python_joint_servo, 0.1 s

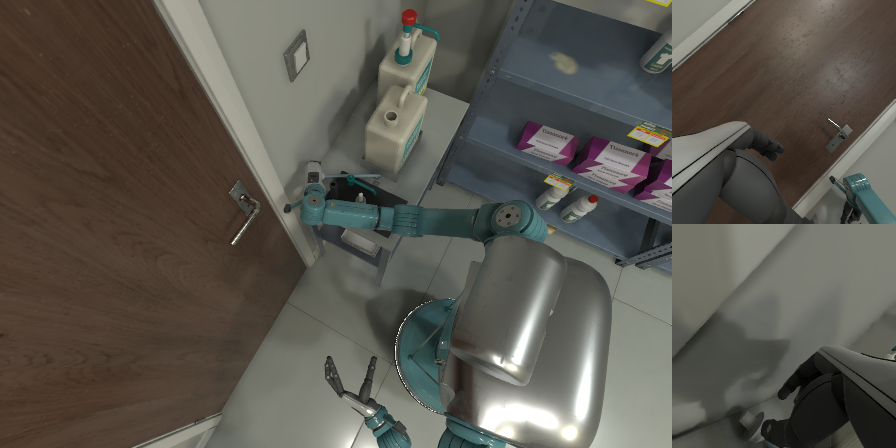R joints 60 4 -21 62 -46 -94 76, 687 -351 76, 13 -44 -89, 30 -84 46, 17, tips 15 24 124, 15 69 125, 7 44 75. L joints -25 47 -14 129 38 24 73, 377 161 121, 36 -93 7, -92 -36 -12, 96, tips 15 12 123, 21 -106 124, 4 -106 125. Torso joints 162. Base. Camera 362 143 1131, 18 -31 -93, -94 -35 -6
right.servo_j([1.052, 0.078, -0.361, 1.089, -0.811, -1.642, 1.319])
right.gripper.move(0.017)
right.move_thumb(0.015, 0.024, 0.124)
right.move_index(0.015, 0.069, 0.125)
right.move_middle(0.007, 0.044, 0.075)
left.servo_j([-0.433, 0.819, -0.251, 2.254, 0.658, 0.413, 1.267])
left.gripper.move(0.096)
left.move_thumb(0.015, 0.012, 0.123)
left.move_index(0.021, -0.106, 0.124)
left.move_middle(0.004, -0.106, 0.125)
torso.move(0.162)
base.move(0.000, 0.000, 0.000)

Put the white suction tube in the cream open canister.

right.servo_j([1.062, 0.071, -0.359, 1.018, -0.811, -1.601, 1.362])
right.gripper.move(0.011)
right.move_thumb(0.015, 0.027, 0.124)
right.move_index(0.015, 0.066, 0.125)
right.move_middle(0.007, 0.044, 0.074)
